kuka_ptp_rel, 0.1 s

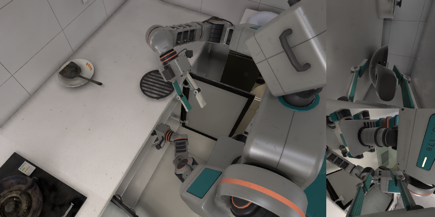R joints 88 13 -62 93 -92 122 -38, 367 30 626, -71 33 -61, -67 -10 73, 60. L joints 46 -8 -101 34 -30 -68 -126, 669 -13 115, 97 -7 -24, 23 -12 97, 81. Torso joints 199. Camera 241 464 1333, 26 -44 -86, -88 -47 -3

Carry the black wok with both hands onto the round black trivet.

L: PTP_REL {A1 0.01, A2 0.03, A3 0.02, A4 0.06, A5 0.03, A6 0.00, A7 -0.04}
L: GRIP(40.6)
